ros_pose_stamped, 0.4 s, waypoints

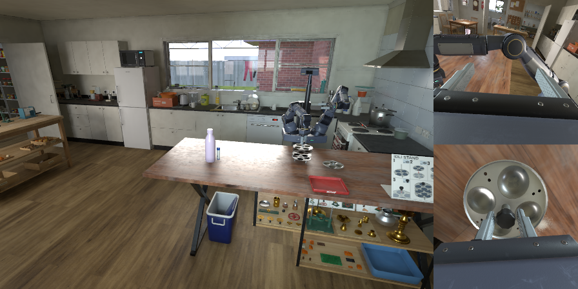R 648 -122 175, 0 0 -100, 75 -66 0, 39. L 372 52 459, 0 -100 -7, -99 -1 11, 110. Base. Camera 2769 -566 894, -93 -15 -34, -16 99 0
right_pose: {position: {x: 0.6476, y: -0.1215, z: 0.1752}, orientation: {x: -0.912, y: -0.411, z: 0.000, w: 0.001}}
right_gripper: {position: 0.0388}
left_pose: {position: {x: 0.3721, y: 0.0520, z: 0.4590}, orientation: {x: 0.544, y: -0.489, z: 0.456, w: 0.508}}
left_gripper: {position: 0.1100}
base: {forward: 0.0000, left: 0.0000, turn_left: 0.000}

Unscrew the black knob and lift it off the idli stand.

right_pose: {position: {x: 0.6475, y: -0.1214, z: 0.1750}, orientation: {x: -0.945, y: -0.326, z: 0.001, w: 0.001}}
right_gripper: {position: 0.0000}
left_pose: {position: {x: 0.3725, y: 0.0521, z: 0.4590}, orientation: {x: 0.543, y: -0.490, z: 0.456, w: 0.507}}
base: {forward: 0.0000, left: -0.0001, turn_left: -0.001}
